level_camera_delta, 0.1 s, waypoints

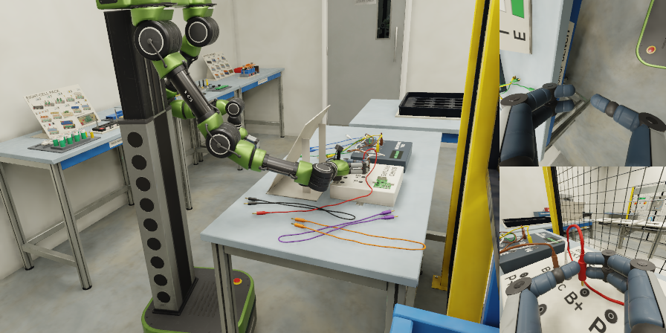R 383 537 1343, 94 5 33, 33 -8 -94, 5, tips 0 -12 127, 12 10 129, -12 10 131. L -29 607 1700, 53 84 -11, -82 54 17, 20, tips 0 19 130, 12 -18 131, -12 -18 130. Base. Camera 1505, -3 36 93, 100 7 0

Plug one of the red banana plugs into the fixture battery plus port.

R500518498499500499495t500506497i500495497m500494497 L500500500499499500501t500500501i500499500m500500500 B500500501
